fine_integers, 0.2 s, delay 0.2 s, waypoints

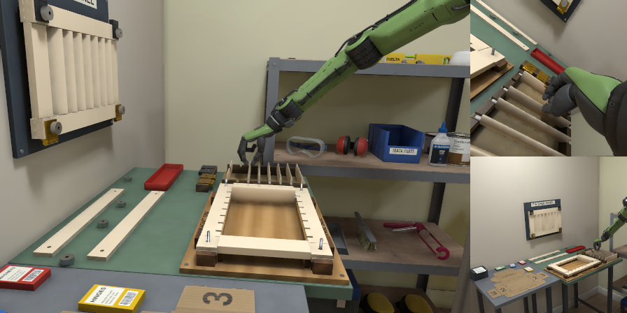R 130 -764 65, 6 -9 -99, 57 -82 11, 7, tips 14 36 125, 24 59 125, 6 58 125, -10 40 66. Base. Camera 1094 -77 364, -77 -60 -23, -62 78 4
12951,-76354,6541,28939,9082,503,722,1442,3607,12458,2391,5858,12533,627,5800,12518,-997,3995,6618,0,0,0

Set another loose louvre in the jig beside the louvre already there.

12958,-76042,4504,28647,8984,615,737,1451,3575,12466,2395,5877,12539,627,5817,12526,-996,3995,6628,14,0,-5
